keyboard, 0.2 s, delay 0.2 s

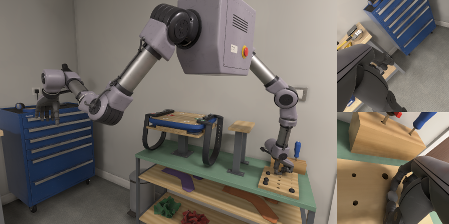R 689 548 1025, 0 100 0, 95 0 32, 9, tips 16 28 108, 22 60 109, 5 43 71, -11 40 63, -27 37 57. L -537 198 844, 0 100 0, 72 0 -69, 96, tips 15 12 123, 26 -105 124, 5 -106 125, -16 -106 122, -40 -102 103. Base. Camera 1263, 0 17 99, 100 -2 0

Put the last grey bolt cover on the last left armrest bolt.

R> r14 s1 q1 x3
